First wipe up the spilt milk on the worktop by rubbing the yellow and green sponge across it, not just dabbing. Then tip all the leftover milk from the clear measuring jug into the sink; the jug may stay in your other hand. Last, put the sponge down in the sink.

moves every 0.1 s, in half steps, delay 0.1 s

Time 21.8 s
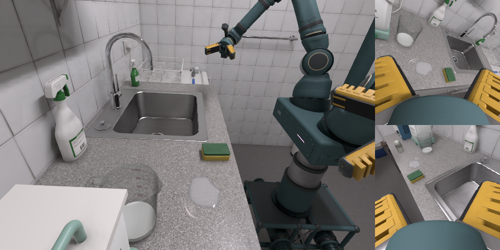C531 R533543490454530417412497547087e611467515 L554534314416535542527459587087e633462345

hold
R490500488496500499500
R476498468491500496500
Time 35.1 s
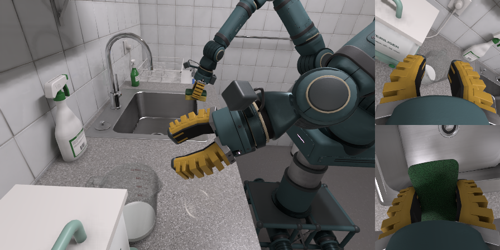C531 R508582466468595501502500600048e579476485 L496546310412547497478465591036e606473336

R499500618500514502500 L465550508498476468500
R501500616500514502500 L471550509498478468500
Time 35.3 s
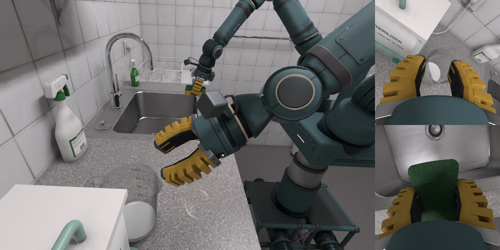C531 R508582478467595502507500600048e580475491 L492551311418556489466468589036e600475337

R499498618500514502500 L476548511498478468500
R499498614500512502500 L481544516500480467500
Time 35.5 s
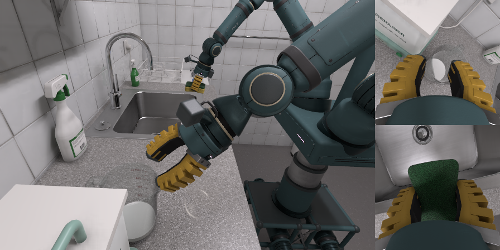C531 R508582490467594504512500599048e582476498 L489556312426565482456474586036e595477338

R499498614500512502500 L487542519500482465500
R501500593500510502500 L493540520500484467500
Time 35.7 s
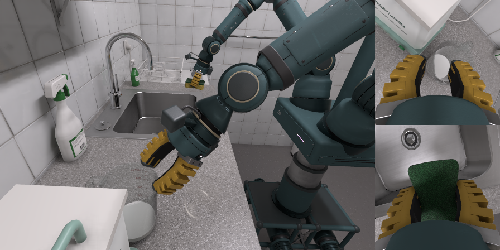C531 R508582503467594506516500599048e584477504 L487561314436574478447479582036e590480339

R499500571500510500500 L496536521500486469500
R499500539 L499528518501488473500
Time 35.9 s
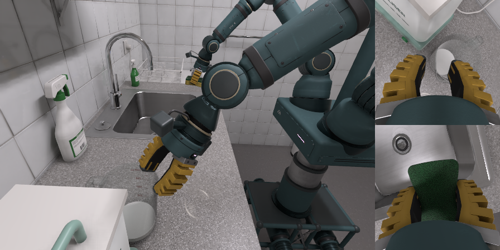C531 R508582510466594507519500598048e586478509 L487564316444579475442484580036e586483340

L501518514500490480500
L501510508
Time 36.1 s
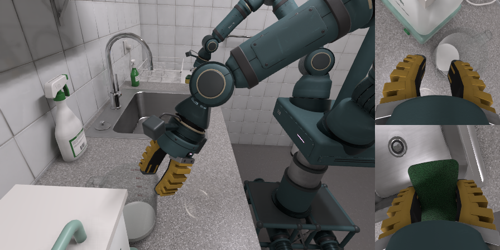C531 R508582515467594507522500598048e586479511 L487567318455585473437491577036e583485340

hold
L502500498500500500500
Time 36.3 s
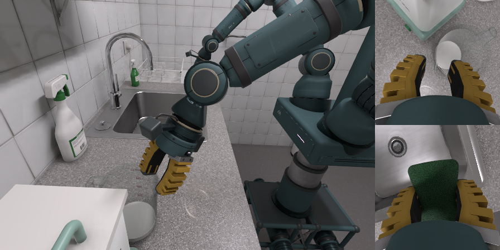C531 R508582515467594507521500598048e586479511 L487568319458586472435493576036e581486341

hold
R500500500
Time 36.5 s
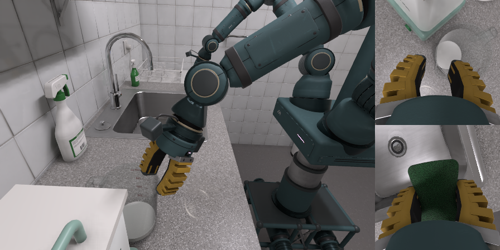C531 R508582515467594507521500598048e586479511 L487568319458586472435493576036e581486341

L498502500
L493514495
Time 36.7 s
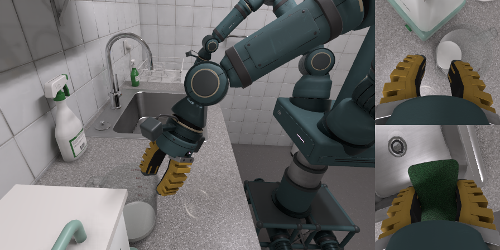C531 R508582515467594507521500598048e586479511 L487568319458586472435493576036e581486341

L486530490
L481542487
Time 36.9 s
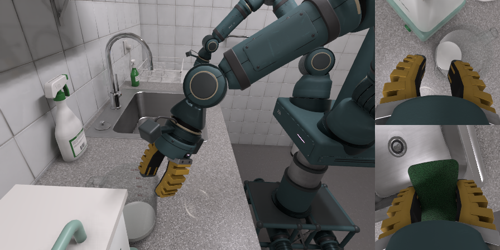C531 R508582515467594507521500598048e586479511 L486570318458586472435493576036e581487341

L479544488
L481540487
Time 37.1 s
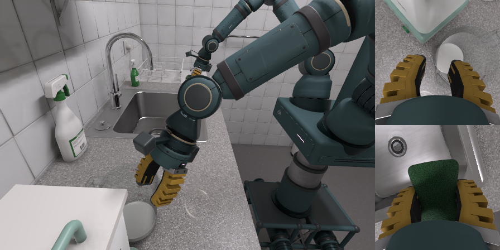C531 R508582515467594507521500598048e586479511 L484575317458586472435493576036e578490340

L484536489500500500500
L484532489
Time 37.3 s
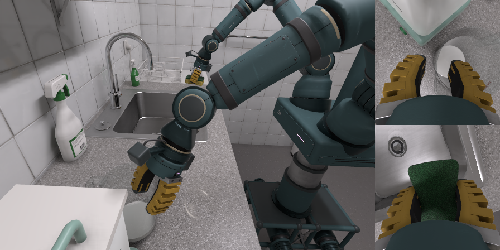C531 R508582515467594507521500598048e586479511 L482578316458586472435493576036e575493340

L486526492
L493516495
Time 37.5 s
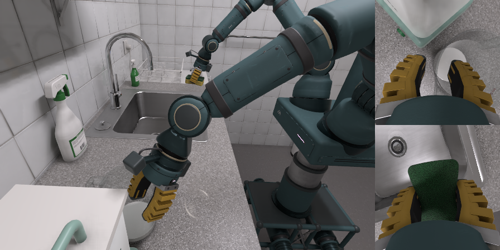C531 R508582515467594507521500598048e586479511 L481581314458586472435493576036e573496339

L498504498
hold
